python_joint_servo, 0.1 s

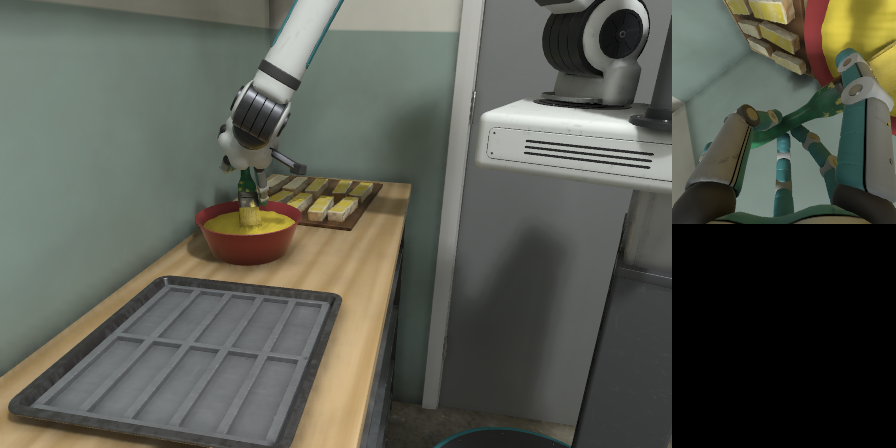R joints -41 46 104 -83 63 57, 617 198 999, 68 -58 -46, 65 76 0, 18, tips 0 -17 147, 89 -29 145, 10 13 146, -11 14 147, -96 -31 142. Torso joints 764. Base. Camera -24 902 1205, 49 -80 -34, -85 -52 2
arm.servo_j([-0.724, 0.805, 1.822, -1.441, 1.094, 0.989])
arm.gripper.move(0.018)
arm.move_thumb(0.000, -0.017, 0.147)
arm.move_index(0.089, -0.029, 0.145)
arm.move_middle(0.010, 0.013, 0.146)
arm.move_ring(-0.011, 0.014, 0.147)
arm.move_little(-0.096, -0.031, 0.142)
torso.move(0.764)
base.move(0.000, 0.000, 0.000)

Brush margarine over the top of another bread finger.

arm.servo_j([-0.703, 0.811, 1.813, -1.458, 1.084, 0.985])
arm.gripper.move(0.003)
arm.move_thumb(-0.001, 0.013, 0.126)
arm.move_index(0.090, -0.030, 0.145)
arm.move_middle(0.011, -0.008, 0.137)
arm.move_ring(-0.010, -0.010, 0.134)
arm.move_little(-0.096, -0.031, 0.143)
